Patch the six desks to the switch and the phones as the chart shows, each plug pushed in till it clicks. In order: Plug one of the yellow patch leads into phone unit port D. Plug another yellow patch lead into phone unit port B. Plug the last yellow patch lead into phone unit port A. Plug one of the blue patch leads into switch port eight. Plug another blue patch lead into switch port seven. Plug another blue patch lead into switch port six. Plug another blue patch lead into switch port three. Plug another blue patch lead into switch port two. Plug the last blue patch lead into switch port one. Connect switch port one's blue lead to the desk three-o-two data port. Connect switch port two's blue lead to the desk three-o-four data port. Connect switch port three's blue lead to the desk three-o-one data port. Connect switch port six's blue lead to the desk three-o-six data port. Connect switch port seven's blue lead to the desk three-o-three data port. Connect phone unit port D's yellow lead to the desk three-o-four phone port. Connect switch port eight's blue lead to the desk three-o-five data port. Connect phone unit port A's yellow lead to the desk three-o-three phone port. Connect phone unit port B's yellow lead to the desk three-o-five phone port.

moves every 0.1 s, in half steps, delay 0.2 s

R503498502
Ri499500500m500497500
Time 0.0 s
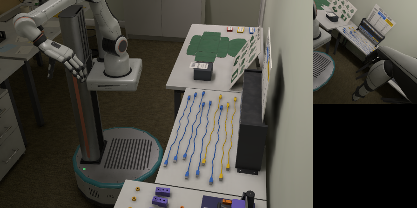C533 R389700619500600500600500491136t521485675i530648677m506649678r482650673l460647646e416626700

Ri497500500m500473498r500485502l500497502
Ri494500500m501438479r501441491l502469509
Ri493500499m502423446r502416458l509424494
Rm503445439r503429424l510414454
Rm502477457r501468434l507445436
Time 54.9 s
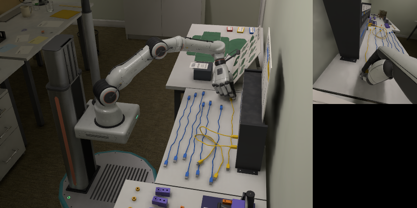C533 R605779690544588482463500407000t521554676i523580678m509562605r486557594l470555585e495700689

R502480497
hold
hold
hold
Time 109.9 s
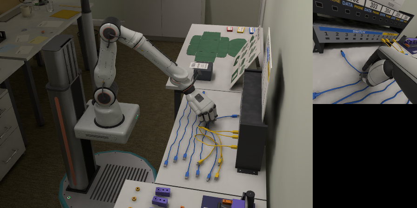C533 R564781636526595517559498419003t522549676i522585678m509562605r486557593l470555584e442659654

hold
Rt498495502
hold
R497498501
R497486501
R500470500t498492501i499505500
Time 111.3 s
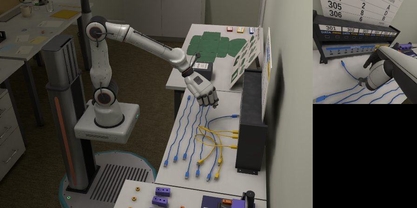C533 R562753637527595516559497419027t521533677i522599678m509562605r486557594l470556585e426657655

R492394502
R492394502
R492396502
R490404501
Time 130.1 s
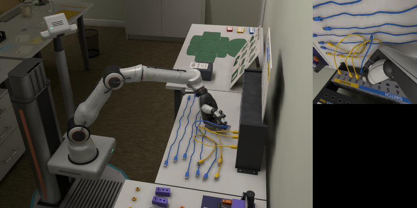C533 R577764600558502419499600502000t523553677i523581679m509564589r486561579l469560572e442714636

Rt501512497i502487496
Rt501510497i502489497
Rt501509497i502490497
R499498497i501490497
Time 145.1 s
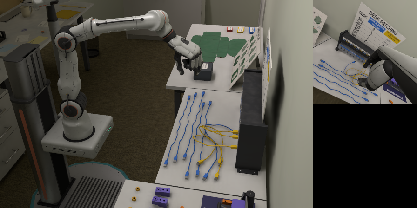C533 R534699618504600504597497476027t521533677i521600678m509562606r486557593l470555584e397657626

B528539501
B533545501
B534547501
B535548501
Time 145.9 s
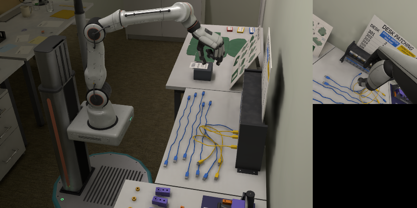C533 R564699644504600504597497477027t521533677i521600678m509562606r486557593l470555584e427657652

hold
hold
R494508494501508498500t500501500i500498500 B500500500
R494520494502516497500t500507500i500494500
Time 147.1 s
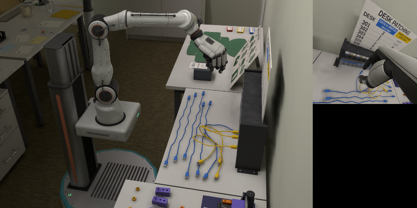C533 R569713647512599505581493442011t521543676i522589677m509562605r486557593l470555584e428657659

R488548485503534495500t500500501i500502501m500500501r500500501l500500501
R488548485503534495500i499507502l500500502
R488548485503536495500
R488548485502536494500
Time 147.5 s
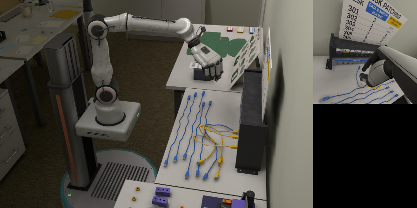C533 R567724643519598504563491423000t522551674i524580676m509562602r486557591l470556582e427657659

R488550485503536495500t500499500
R490548486503536495500
R495552485503536495500
R502556482503536495500
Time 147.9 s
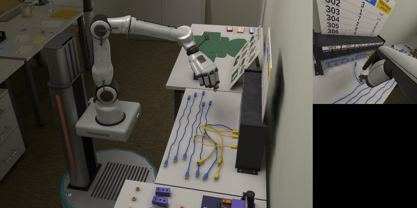C533 R565735640524597501540491409010t521544677i522588678m509562606r486557594l470556585e430657659

R509560478503536495500
R519562474503536495500
R528568471503536495500
R538574467503534495500
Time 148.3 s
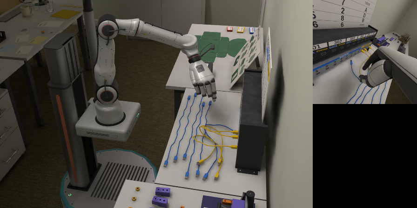C533 R566747636529596497513493401010t521544677i522588678m509562606r486557594l470556585e440658660

R544576464503534495500
R546572465503532492500
R535560470502528494500
R525540480502518497500
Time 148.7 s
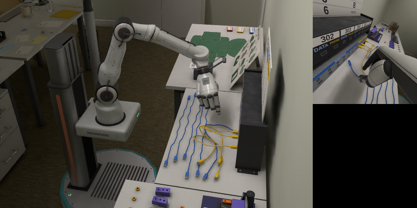C533 R574763629531595492486496401010t521544677i522588678m509562606r486557594l470556585e460663661

R512518489501508498500
hold
R498496499499500497500
hold
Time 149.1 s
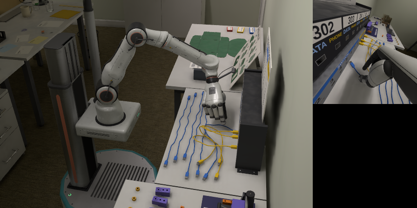C533 R580773624531594488472498404010t521544677i522588678m509562606r486557594l470556585e472669661

hold
R502506497
R505514492
R506520490
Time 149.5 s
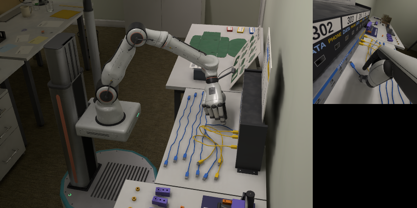C533 R580773624533594488472498404010t521544677i522588678m509562606r486557594l470556585e472669661

R505518492500500500500
R503518495
R502518497
R501518498i500501500
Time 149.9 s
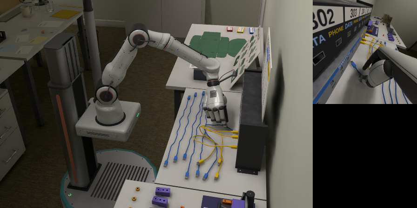C533 R582777622532594488471498404010t521544677i522588678m509562606r486557594l470556585e475670661

R501514498
R500508500
hold
Rt500499500
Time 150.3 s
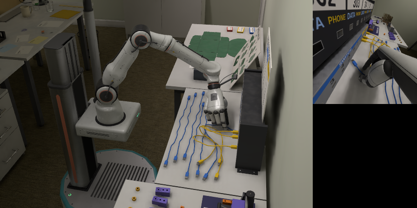C533 R583780622532594488471497404010t521544677i522589678m509562606r486557594l470556585e477672661

hold
Rt500502500i500498500
Rt500504500i501496500
hold
Rt500504500i500495500
Rt499504500i499496500
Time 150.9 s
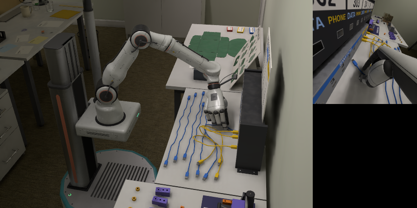C533 R583780622533594488472498404007t522546676i523587678m509562605r486557594l470556585e477672661

Rt499504500i499495500
Rt499505500i500495500
Rt499505500i501495500
Rt499505500i501495500
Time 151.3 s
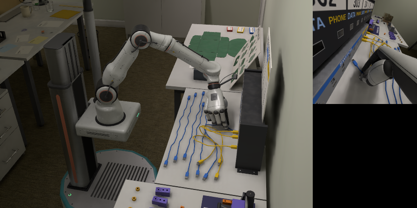C533 R583780622533594488472498404001t522549677i522582678m509562605r486557594l470556585e477672661

Rt499506500i501495500
Rt499506500i501495500
Rt499507499i501494499
Rt499508499
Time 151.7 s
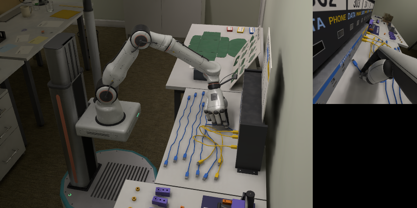C533 R583780622533594488472498404000t523553677i524576679m509562605r486557594l470556585e477672661

Rt499508499
Rt499509497i500493498m500500499r500500499l501500499
Rt500516494i502486495m500500496r500500496l501500496
R496506500499498502500t501520493i503482493m500499495
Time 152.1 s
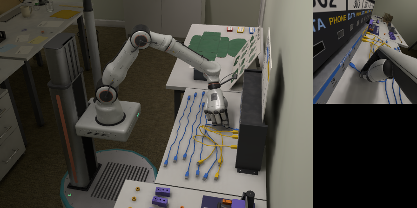C533 R583780622533594488472498404000t523556678i524573679m509562605r486557594l470556585e477672661

R490504508499492502500m500500495r500500496l501501496
R484504518499484502500m500500495r500500496l501501496
R478504531499478502500m500500496r500500496
R475504539499472502500m500500496r499500496l500501497
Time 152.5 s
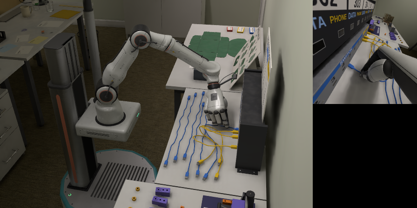C533 R583780623533594489474498403000t523558678i524573679m509561600r486557590l470556581e476671661

R476504542501468503500m500500496r499501496l500501497
R477504540502466501500m500500496r500501496l500501497
R479504537500464500500i503481493m500500496r500501496l500501497
R482504531500462500500m500501496r500501497l500501497
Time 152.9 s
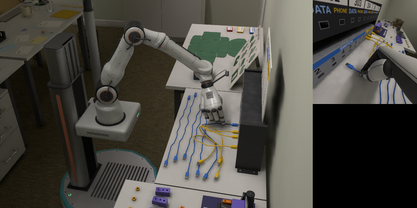C533 R579780631534594495493497400000t523558678i524574679m509562595r486557585l470558576e468667662

R487504527502462501500r499502498
R490504527502462501500m500502498r499502498
R491504525502464501500t500517494l500501499
R491504525502464501500r500502499
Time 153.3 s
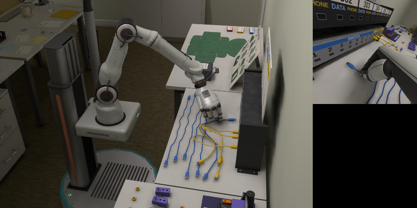C533 R576780638534594504521497402000t523559677i524575679m509562590r486558581l469559573e459663661

R491504525500462500500r500502499
R491504525500462500500
R491504525500462500500
R492502523502466501500
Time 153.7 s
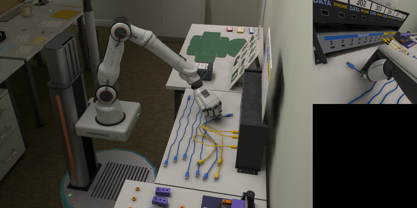C533 R575780644531594513546497411000t523559677i524575679m509564589r486561580l469560572e453661660

R493502519502472501500
R494502513501480498500
R497502505501490498500
hold
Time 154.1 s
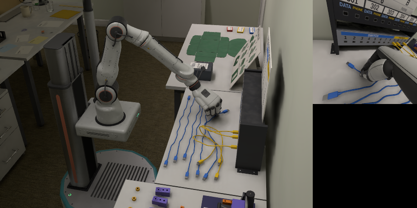C533 R573781649526594520567498426000t523559677i524575679m509564589r486561579l469560572e449659659

hold
R498498499
hold
hold
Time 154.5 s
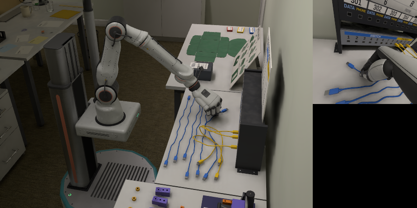C533 R573781650526594522570498429000t523559677i524574679m509564589r486561579l469560572e448659658

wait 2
Rt500511495i501488495m500499503r500499502l501499502
Rt499497498i499502499m500498510r500495505l501498504
Rt498487499i497515500m500500511r500497512l501497510
Rt499486500i497519501m500500512r500498507l501498506
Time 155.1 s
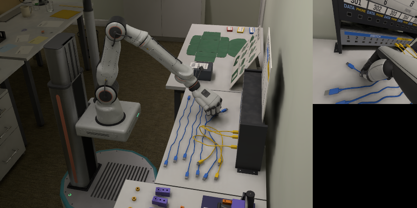C533 R573780650526594522570498428000t523558677i524574679m509563590r486561580l469560572e448659658

Rt499488501i498514500r500500505l500499503
Rt500495500i499504499m500499504r500500503l500500502
Rt500497500
Rr500500503l500500502
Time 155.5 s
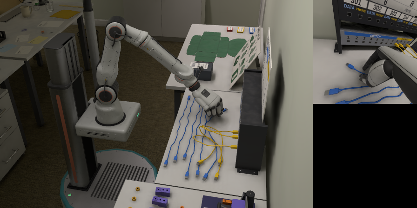C533 R573780650526594522570498428010t521545677i521590679m509563604r486557589l469557580e448659658

Rt500499500r500500502l501500502
hold
Rl501499502
Rt500500501i500500501
Rm499500500
R499490502
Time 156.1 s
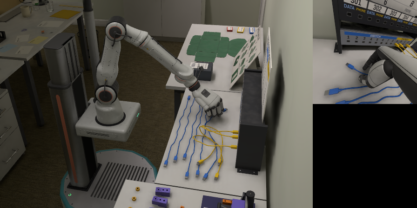C533 R573780650526594522570498428011t521543676i522589678m509562605r486557594l470556584e448659658

R499480502499500502500t500498500i500502500
R504472505495504504500t500493500i500507500
R512472510492510509500t500490499i500511499
R521478516488516516500i500509500
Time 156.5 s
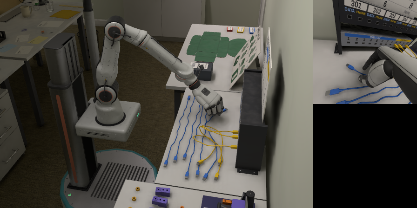C533 R573778650525595521569498428012t521542677i522590678m508562606r486557594l470555585e447659659

R523486519485518519500
R525488523484520521500t500498500
R525490521484520521500
R520492517488514516500
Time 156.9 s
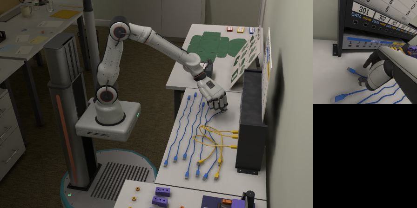C533 R577774653516598510561498420026t521533676i522599678m508562606r486557594l470555585e452660661

R512494510491510511500
R507496504
R502498501
hold
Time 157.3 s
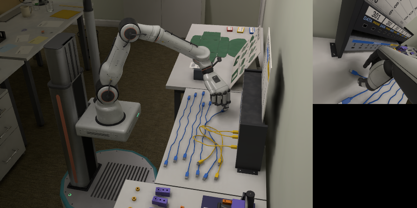C533 R581772656506600500552497415027t521532676i522600678m508562606r486557594l470555585e463664665

hold
R502504501500498500500t500505500i499495500
R507508504500494500500t500511500i499490500
R510512506501492498500t500503500i499497499m501500499
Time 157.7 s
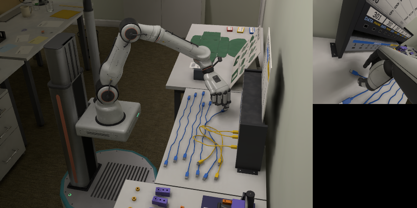C533 R581773656506600500552497415027t521533676i522599678m508562606r486557594l470555585e463665665

R510512506501492498500t501508499i501492498m500500497r500500497l500500498
R507516504500494500500t500502500i500496500m499500500r500500501l501500500
R505516503500494500500i500498500r500500501l500500501
R503516502t500498500i500502500l500500501
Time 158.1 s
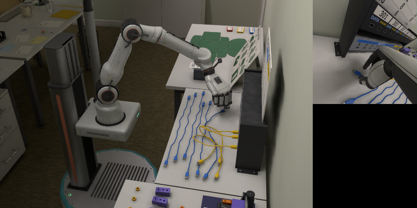C533 R583776658506600501557497418014t521541676i522591677m509562604r486557592l470556584e465666666

R500516500t500506499i501495499m500500499r500500498l500500499
R500516500501500498500t500501500i500500501m500500501r499500500l501500500
R498514499t500502500i501500500m499500500r500500499
R498508499t500507498i501494498m499500497r500501497l500501498
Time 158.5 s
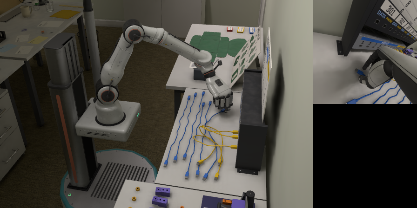C533 R584780658506600501559497419010t522544676i523588677m508562604r486557593l470555584e467667666

Rt500499500i500498499m499500500r500500501l500500501
Rt501504499i501495499m500500499r500500499l500500499
Rt501508498i502492498m500500496r500500496l501500496
Rt501507498i502492498r500500496l501501496
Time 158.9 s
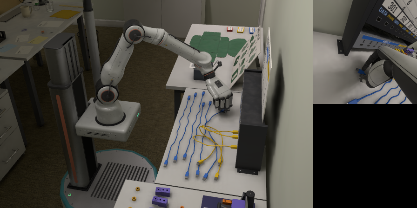C533 R584781659506600501559498419005t521547675i524585677m507562604r486557593l470556584e468667666

Rt501511497i501490497m500500495r500500496l501501496
Rt501512496i501489496m500500496r500501496l501501497
Rt501513496i500489496m500500496l501501497
Ri500489496m501500496r500501496l500501497
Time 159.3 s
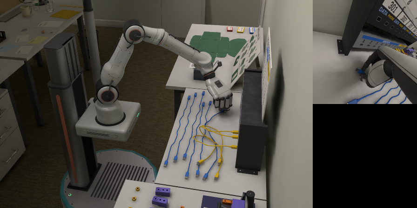C533 R584781659506600501559498419000t522550674i526580676m507562598r486557588l470557579e468667666

Rm501500496r500501496l500501497
Rm501500496l500501497
Ri501488496m501501496r499501497l500501497
R498490499
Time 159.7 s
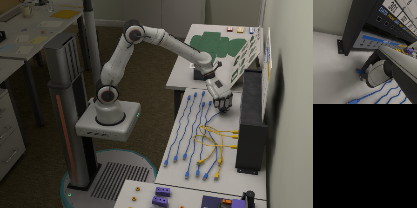C533 R584781659506600501559497419000t521551674i525580676m508562593r486558583l470558575e468667666

R497478498i500488496m501502498r499502498l500501498
R492462497500502500500t502514497
R479452496500506500500
R453444496501512498500
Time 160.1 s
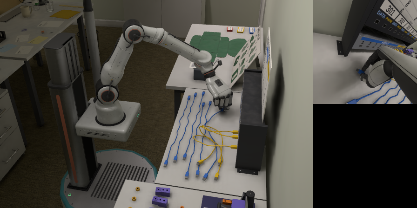C533 R584778658506600501558497419000t521551674i524580676m509564589r486560580l469559573e467667666

R427440492501518498500t503515495i502485495r500501499
R414442486501524498500
R410446481501526498500
R413454466501528498500
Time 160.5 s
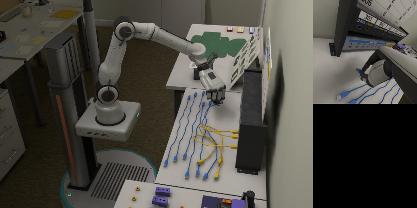C533 R573766657508600501549497413000t521551675i523581676m510564589r486561580l469560572e457662665

R416462449501532498500
R424474433503534499500
R432484421503536499500
R443494411501536498500
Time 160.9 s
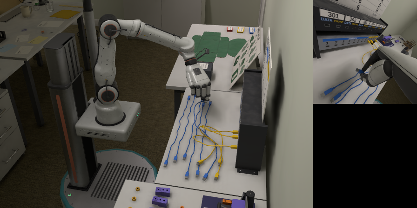C533 R555757649512599500529497404000t521551675i523581676m510564589r486561579l469560572e440658661

R454500404499536497500
R476506400499536497500
R499508400501534498500
R528514404501530498500
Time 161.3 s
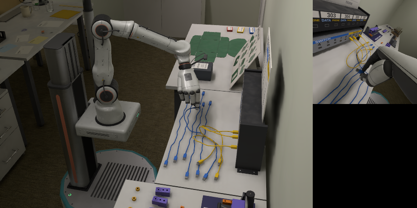C533 R544756630515599499503499400000t521551675i523581676m510564589r486561579l469560572e432657659

R550518413498524499500
R569520425498518499500t502515495
R576518437497514498500
R564514451497510498500
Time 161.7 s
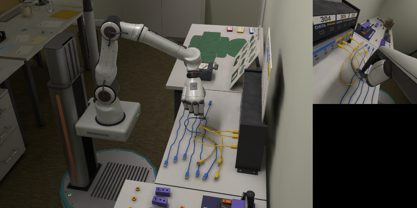C533 R551759610516599498483501401000t521551675i523581676m510564589r486561579l469560572e443658657

R544510468499508497500
R522504483
hold
hold
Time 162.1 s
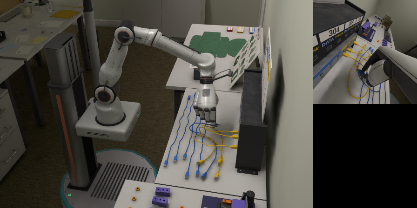C533 R563762601516599497476501403000t521551675i523581676m510564589r486561579l469560572e460663654

hold
R498498499498500499500
R506498499
R519498496497502501500
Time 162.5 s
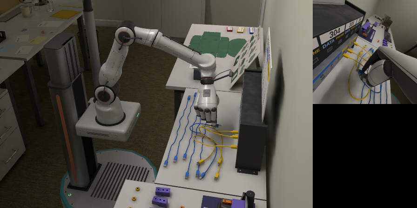C533 R564762601517599496476500403000t521551675i523581676m510564589r486561579l469560572e461663653

R537500490496502500500
R554502487494504501500
R556500486494506501500
R547500490496504500500
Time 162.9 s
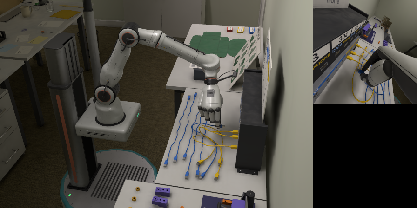C533 R570762599516598494474498403000t520551675i523581676m510564589r486561579l469560572e465665653

R528498494497502498500t501515495i503484494
R511498498
hold
R498498499
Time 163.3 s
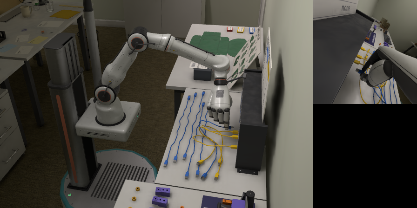C533 R578762597515598490471495404000t520551675i523581676m510564589r486561579l469560572e475671652

hold
R501498498501500498500
R509498496504504498500
R516498494507506497500
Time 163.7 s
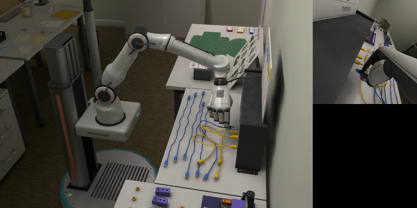C533 R579762597516598490472495404000t520552675i523581677m510564589r486561579l469560572e475671652

R518498495507506500500
R515498495504504500500
R512498496
R509498496
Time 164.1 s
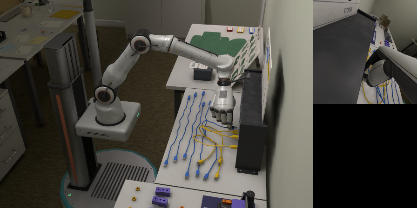C533 R582762596516598494468499405000t520552675i523581677m510564589r486561579l469560572e479673650

R507498497
R504498498
hold
hold
